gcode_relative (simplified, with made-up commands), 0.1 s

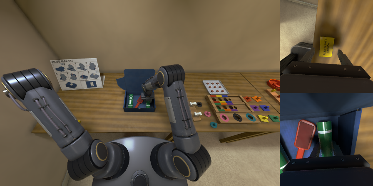R 506 -76 23, 0 -9 -100, 0 -100 9, 40. L 298 537 56, -1 0 -100, 99 13 -1, 79. Base. Head 0 53. Camera 47 2 773, 60 0 -80, 0 -100 0

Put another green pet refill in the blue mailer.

T1 G91 G1 X-0.5 Y0.0 Z6.7 A0.0 B0.0 C0.0 S52.9
T2 G91 G1 X-0.1 Y0.1 Z-11.1 A0.0 B0.0 C0.0 S75.7
